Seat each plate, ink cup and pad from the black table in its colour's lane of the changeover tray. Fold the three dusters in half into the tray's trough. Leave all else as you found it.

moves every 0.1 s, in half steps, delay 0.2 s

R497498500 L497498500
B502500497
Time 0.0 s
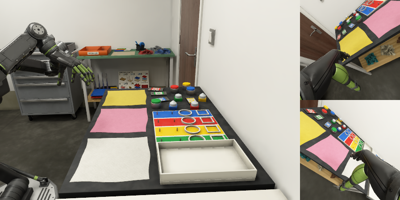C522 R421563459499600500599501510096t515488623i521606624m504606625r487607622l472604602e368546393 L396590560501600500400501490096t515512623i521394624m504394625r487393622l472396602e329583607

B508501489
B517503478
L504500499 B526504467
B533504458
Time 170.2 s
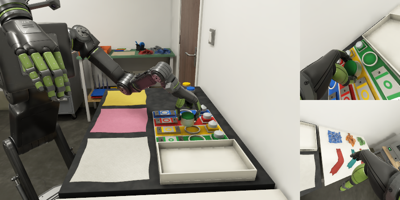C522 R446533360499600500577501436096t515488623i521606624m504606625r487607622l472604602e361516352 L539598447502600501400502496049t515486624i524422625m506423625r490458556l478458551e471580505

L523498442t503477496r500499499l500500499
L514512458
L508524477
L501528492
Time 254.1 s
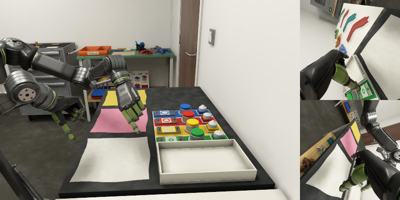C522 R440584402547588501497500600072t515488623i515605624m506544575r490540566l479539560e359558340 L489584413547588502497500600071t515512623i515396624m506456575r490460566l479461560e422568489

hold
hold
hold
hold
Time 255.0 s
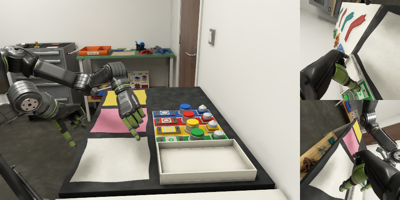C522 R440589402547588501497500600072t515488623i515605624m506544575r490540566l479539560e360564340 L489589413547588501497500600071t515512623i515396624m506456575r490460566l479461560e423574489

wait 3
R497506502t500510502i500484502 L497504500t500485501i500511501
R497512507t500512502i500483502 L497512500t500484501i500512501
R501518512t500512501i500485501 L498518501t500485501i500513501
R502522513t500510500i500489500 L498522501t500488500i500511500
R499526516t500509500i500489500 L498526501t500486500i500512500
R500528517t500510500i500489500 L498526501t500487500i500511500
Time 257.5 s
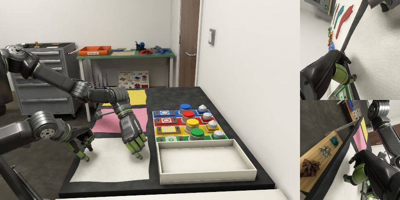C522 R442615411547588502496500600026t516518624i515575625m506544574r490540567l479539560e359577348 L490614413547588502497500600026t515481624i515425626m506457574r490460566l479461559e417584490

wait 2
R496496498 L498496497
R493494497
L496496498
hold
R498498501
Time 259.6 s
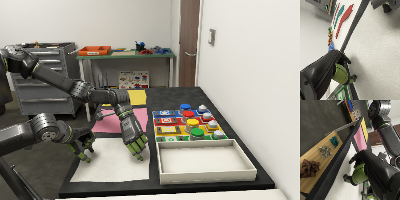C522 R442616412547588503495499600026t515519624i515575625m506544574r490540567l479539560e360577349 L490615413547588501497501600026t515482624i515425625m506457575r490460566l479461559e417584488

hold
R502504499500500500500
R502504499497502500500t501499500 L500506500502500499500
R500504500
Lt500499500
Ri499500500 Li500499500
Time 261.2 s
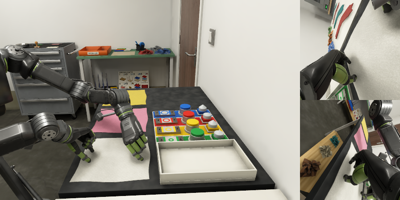C522 R442617412547588502496500600025t514519624i515575625m506544574r490540567l479539560e360577350 L490615413547588502496500600025t515481624i515425625m506457575r490460566l479461560e418584488

Lt500496500i500504500
Rt501506500i501494500 L501508504t500496500
Rt501505500i501494500 Lt500495500i500504500
Rt501505500i501493500 Li500505500
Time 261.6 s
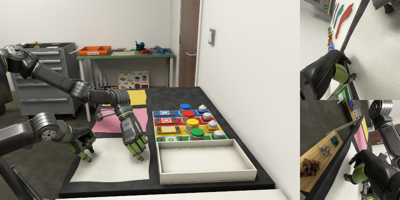C522 R443616412547588502496500600019t514523625i514571626m506544574r490540567l479539560e360577350 L490615412547588502497500600019t514476625i515427625m506457574r490460566l479461559e418584488

Rt501505500i501493500 L501506504t500495500
R499506496t501506499i501491499 Lt501495500i501501500
Ri501490499 Lt501495500
Rt500505500i501490499 L501508504t501495500
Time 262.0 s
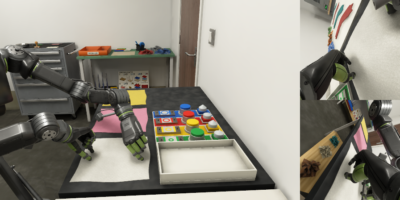C522 R443616412547588502496500600013t515528625i515569627m506544574r490540567l479539560e360577350 L491615412547588501497500600015t514472625i514428626m506457574r490460566l479461560e418584488

Ri501490499 Lt501494500i500501500
Ri502489499 Lt501494500i500501500
Rt500504500i502489499 L498508501t501493499
R500508493t500505500i502488499 Lt501492499
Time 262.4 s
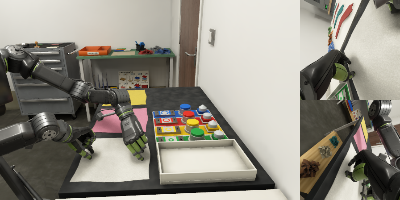C522 R443616413548588502496500600006t515533625i515565627m506544574r490540567l479539560e360577350 L491615413547588502497500600012t514469625i515426626m506457575r490460566l479461559e418583488

Rt500505500i502487498 Lt501492499
Rt500505500i502486497 L498506501
R500508493t500505500i502485497 Lt501495500
Rt500505500 Lt501495500
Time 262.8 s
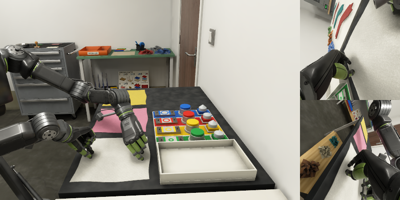C522 R443616413548588503496499600000t515538625i515561628m506544574r490540567l479539560e360577350 L491615413547588502496500600006t514462625i515427625m506457575r490460566l479461559e418583488

Rt500506500 Lt501493500
hold
Rt501505499 Lt501493499
Rt502508496i502489496m500500499r500500499l500500499 Lt501489496i501511498m500500499r500500499l500500499
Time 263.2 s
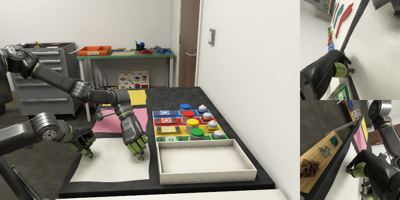C522 R443616412548588502496500600000t514542625i516553626m506544574r490540567l479539560e360577350 L491615413547588502496500600003t514459626i515427626m506457575r490460566l479461559e418583488

Rt502518493i503480492m500500497r500500497l500500497 Lt502483493i502519496m500500497r500500497l501499498
Rt503525490i505474488 Lt503479490i504525493l501499497
Rm500500497r500500497 Lt502485493i503520494m500500497r500500497
Ri503475488m500500497r500500497l501500498 Lm500500497r500500497l501500498
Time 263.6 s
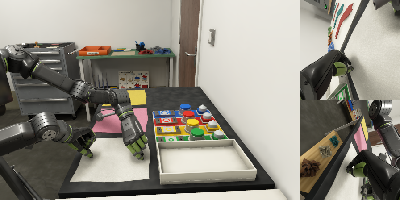C522 R443616412548588502496500600000t514543625i518552626m506544573r490540565l479539558e360577350 L491615412547588502497500600000t516446622i515435624m506456573r490460564l479461558e418584488

Rm500500497r500500497l501500498 Lm500500497r500500497l500500498
Rm500500497r500500497l500500498 Lt499508503i500499501m500501503r500500504l500501503
Rm501500497r500500497l500500498 Li500501501m500501504
Rm501500497l500500498
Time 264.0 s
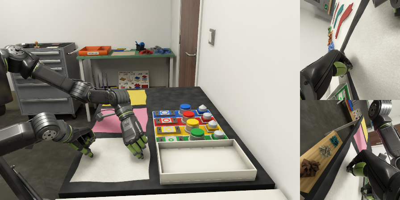C522 R443616412548588502496500600000t513544625i517552626m506544569r490540561l479539555e360577350 L491615412547588502496500600000t516445621i515436624m506456570r491460561l479460555e418584488

Rm500500497r500501497l500501498 Li500503501
Rm500500497l500501498
Li501505500
Rm500501498r499501499l500501499 Li501506500
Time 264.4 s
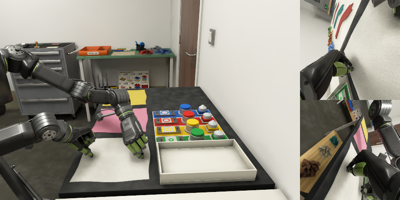C522 R443616412548588502496500600000t513544625i517552626m506544565r491540558l479540553e360577350 L491615412547588502497500600000t515453624i515436626m506457574r491460566l479461559e418584488

Rl500501499 Li501507500
Rr499501499l500501499 Li501508499
Rr500501499 Li501509499
Rr500502499 Li502510499
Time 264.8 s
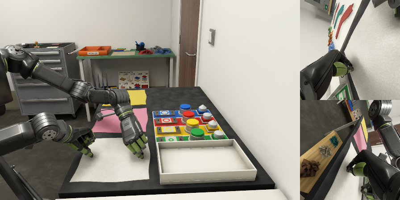C522 R443616412548588502496500600000t513544625i517552626m506545563r490541557l478541551e360577350 L490615412547588501497500600000t515453624i515439627m506457574r490460566l479461559e418584488

Li502510498
Li502512497
Lt500495499
Lt501487495i503518494m500500498r500500498l500499499
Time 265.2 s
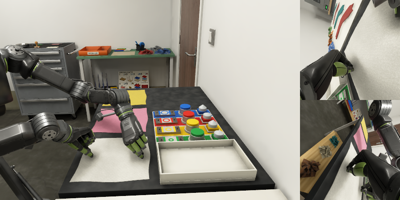C522 R443616412548588502496500600000t513544625i517552626m506545563r490543556l478542551e360577350 L491615412548588501497500600000t515454625i516442627m506457574r490460566l479461559e418584488

Lt502478491i504525490m500500497r500500497l500500497
Lt502476490i505528488m500500497l501500497
Lm500500497r500500497l501500497
Lt503479491m500500497r500500497l501499497
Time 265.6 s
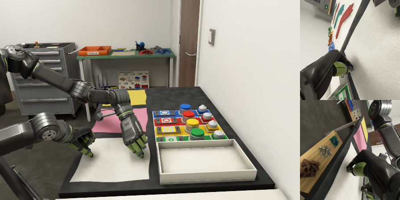C522 R443616412548588502496500600000t512544625i517552626m506545563r490543556l478542551e360577350 L491614412548588501496500600000t515451624i517443627m506456572r491460563l479461557e418583488

Lm500500497
Lm500500497r499500497l500500498
Lm500500497r499500497l500500498
Lm500500497l500500498
Lm500500497r500499498l500499498
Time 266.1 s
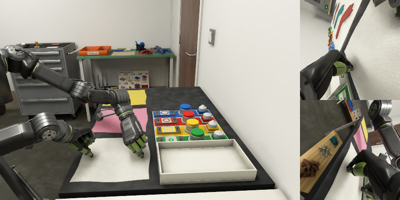C522 R443616412548588502496500600000t512544625i517552626m506545563r490543556l478542551e360577350 L491615412548588501497500600000t514451624i516443627m506455569r490460560l479460554e418583488

Lm500500497
Lm500500497r500499499l500499499
Lr500499499l500499499
Lm500500497r500499499
Lr500499499
Lr500499499l500499500
Lm501501498r499498499
hold
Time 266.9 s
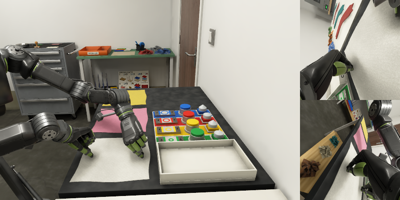C522 R443616412548588502496500600000t512544625i517552626m506545563r490543556l478542551e360577350 L491615412548588501497500600000t514451624i516443627m506454564r490458556l478458551e418583488

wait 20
R499502496 L499504506
R499496496 L499500506
R499490496 L498492504
R499482498 L498484504
R496476501 L496476501m500500499
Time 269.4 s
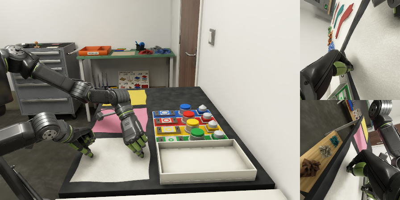C522 R443616412547588501496500600000t512544625i517552626m506545563r490543556l478542551e360577349 L491614413547588502496499600000t515452624i517444627m507455564r489457556l478458551e418583488

R494476499 L496476501
R496482498t503506497i501492497r500500501l500500501 L497480500
R497488500t503503498i501495499m500500501 L499486498t500505500i500504499m500501502r500501503l501502503
Rt502500498i501498499m500499504r500499503l501499503 Li500503499m500502506r501502506l501502505
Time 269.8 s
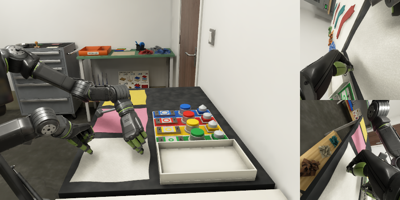C522 R443612412547588501496501600000t512544625i517552626m506545563r490543556l478542551e361575349 L491610413547588503496499600000t515452624i517444627m507454564r489457556l478458551e419582489

Rt501502498i501497499m500499506r500498504l501498504 Lt500505499m500502507r501502507l501502506
Rr500498504 Lt501499498i501506499m500501506
Rt501503499i500501500m500500504r500499504l500499503 Lt501496498i501506498m500500502r500501501l500500501
Rt501504499i501500500m500500503l500500502 Lt501488495i502513495m500500499l500500499
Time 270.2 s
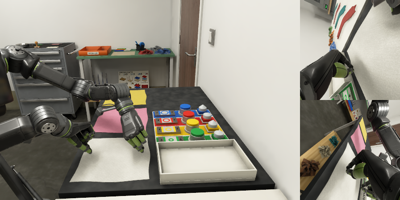C522 R443611412547588501496501600000t513540624i518550625m506544568r490541560l479540555e361575349 L491610413547588503496499600000t515458624i517446626m507457570r490459563l479460557e419581488

Ri501500500r500500502l500500502 Lt501495499i501505499m500500497r499500497l500500498
Rt501504499i500500499 Lt500497499i500501500
Rr500500501 Lt501498499i500499500m499500500r500499500l501500500
Rt501503499m500500501 Lt501495498i501502499m500500502r500500502l501500501
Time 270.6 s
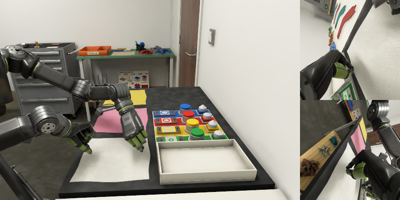C522 R443611412547588501496501600000t514540624i518550625m506544571r490541563l478540557e361575349 L491610413547588503496499600000t514459624i517449626m507457569r490459561l478460555e419581488

Ri500501500r500500501l501500501 Li501503499m500500501r500500501
Lt500496498i500501499l500500499
Rm500500501 Li500499500l500501500
Lm500500501r500500501l500500501
Li500501500m500500501r500500501l500500501
Lm500500499r500500499l500499500
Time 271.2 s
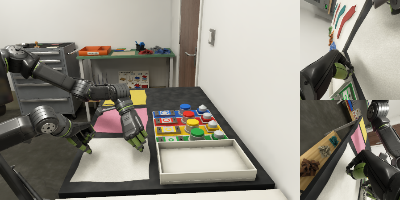C522 R443611412547588501496501600000t514539624i518550625m506544573r490541564l479539558e361575349 L491610413547588503496499600000t514460624i518449625m506457570r490459562l479461556e419582488

Ll500500499
hold
Lt501496499l501500499
Ri500502500
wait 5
Rt500503498
Rm500500499 Lm500500499
hold
Rt501504499l500500499 Lt501497499i501501499
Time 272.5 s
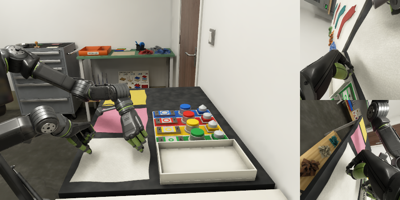C522 R443611412547588501496501600000t514539624i518550625m506544573r490541564l479539558e361575349 L491610413547588503496499600000t514459623i517448626m506457569r490459561l479460555e419582488

Rt500490502i499514503l500499500 Lt500511502i499488502m500500501r500500501l500500501
Rt500469503i497538503m500500501r500500501l500500501 L494498499t500536503i498462502m500500504r500500502l500500502
Rt500448499i498551500m500500502r500500502 Lt499550500i498448499m500500506l500501504
R496500498t501456496i499546495 L496500501t501542498i499458497r500500502
Rt501474495l500500501 Lt501526495i500475494r500500502l500500502
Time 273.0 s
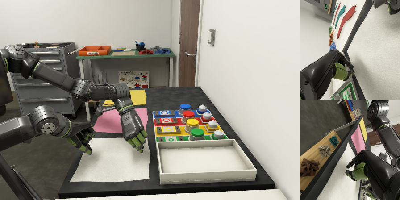C522 R443611412547588501496501600021t513522627i517571629m506544572r490541565l479539559e361575349 L491610413547588502496499600022t514479627i516428629m506457570r490459562l479460557e419582488

Ri500512496 Lt501510497i500491497r500500502l500500501
L497498500r500500502
hold
Rt501500500i499504498 L496498501
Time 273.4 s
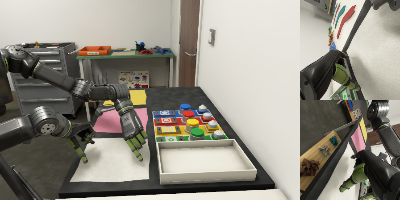C522 R443612412547588501496501600071t514487622i516603625m506544574r490541566l479539560e360575348 L490610413547588503496499600071t515513623i516397625m506457574r490459564l478461559e419582489

R496500498i499503499 L494498499t500499500
hold
Rt500501501 L496498498t500499501i499498500
L497500500
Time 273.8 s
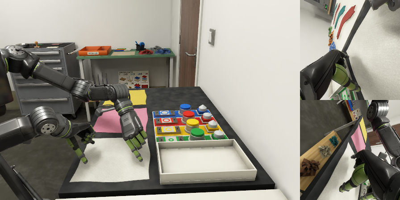C522 R443612412547588501496501600072t515486622i515604624m506544574r490541566l479539560e360575348 L490611413547588503496499600072t515513622i516396624m506457574r490459566l478461560e418582489

L496500501
R494498499 Li500499500
hold
R496500498 L497498500498500501500
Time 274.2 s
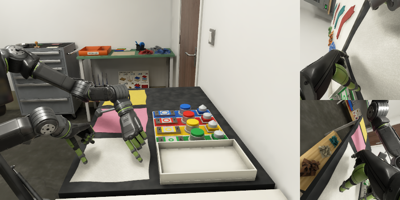C522 R442612411547588501496501600072t515487623i515606624m506544574r490541566l479539560e360575348 L490611413547588503496499600072t515512623i515395623m506457574r490459566l478461560e418582489

hold
L496498501
L494498499
R496498501
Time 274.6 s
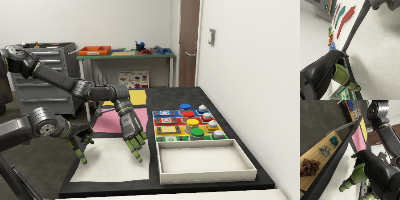C522 R442612411547588501496501600072t515488623i515606624m506544574r490541566l479539560e360575348 L490611413546589502496500600072t515512623i515394624m506457574r490459566l478461560e418583489

hold
R496500498 L496500501
hold
L497498500
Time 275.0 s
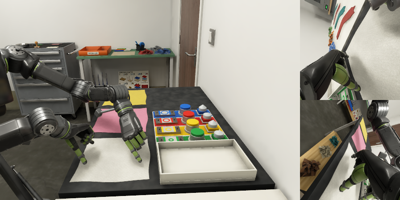C522 R442612411547588501496501600072t515488623i515606624m506544574r490541566l479539560e360575348 L489611413546589502496500600072t515512623i515394624m506457574r490459566l478461560e418583489

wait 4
R497498500 L497498500
R497502500 L497500500
R496504501501502502500 L497504500
R496506501 L497506500499500498500
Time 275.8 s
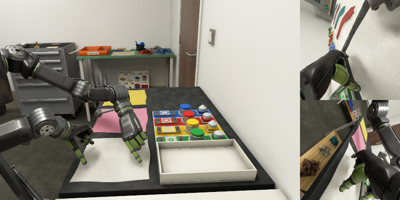C522 R442613411547588501496501600072t515488623i515606624m506544574r490541566l479539560e360575348 L489612413546589502496500600072t515512623i515394624m506457574r490459566l478461560e418583489

R497506500 L497506500
R497506500 L498504501
L497502500
R497500500
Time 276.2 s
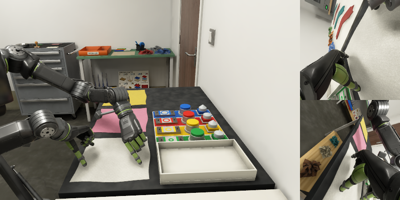C522 R442614411546589501497500600072t515488623i515606624m506544574r490541566l479539560e359576348 L489613413547588501496500600072t515512623i515394624m506457574r490459566l478461560e417584490

R497500500 L497500500
L497498500
hold
hold
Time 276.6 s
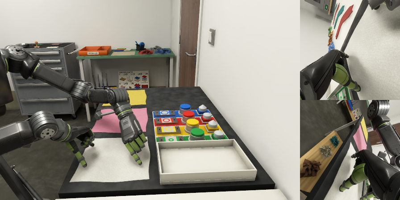C522 R442615411546589501497500600072t515488623i515606624m506544574r490541566l479539560e359577348 L489614413547588501496500600072t515512623i515394624m506457574r490459566l478461560e417584490

R497498500 L497498500
R499500498 L500500500
R500502500 L502504499
R500504500 L502504499
R500504500 L500502500
R500504500 L500502500
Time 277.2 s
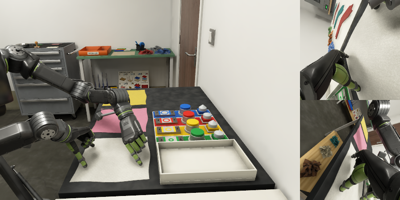C522 R442616412546589501497500600072t515488623i515606624m506544574r490541566l479539560e359577349 L490615413547588501496500600072t515512623i515394624m506457574r490459566l478461560e417584489

R500502500 L500504500
R502502499 L500506500
R502504499
R502506499
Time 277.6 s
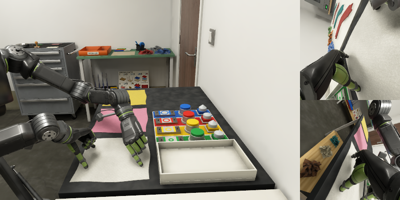C522 R442617412547589501497500600072t515487623i515606624m506544574r490541566l479539560e360577350 L490616413547588501496501600073t515513623i515394624m506457574r490459566l478461560e417584489

hold
Lt501499500
Rt500502501
hold
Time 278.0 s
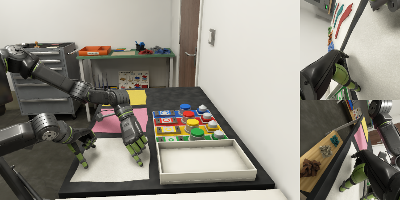C522 R443617412547588501497500600073t515487623i515606624m506544574r490541566l479539560e360577350 L490616413547588501496500600073t514513623i515394624m506457574r490459566l478461560e417584488

L501504502t502498501
hold
Lt502497501
hold
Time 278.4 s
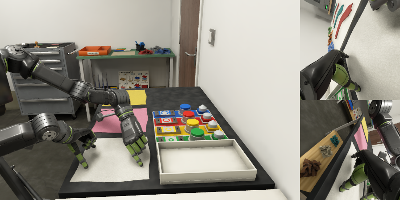C522 R443617412547588501497500600073t515487623i515606624m506544574r490541566l479539560e360577350 L490616413547588501497501600073t515513623i515394624m506457574r490459566l478461560e417584488

Rt500513502i500488502 Lt500482503i500512502
L500506500t500482502
R499504498t500516502i500488502 Lt500482502i500512502
Rt502513501i501487501 L500508503t501498500i500506501
R499504498t502508502i501490502r500500499l500500499 Lt502491501i501513502m500500499r500500499l501500499
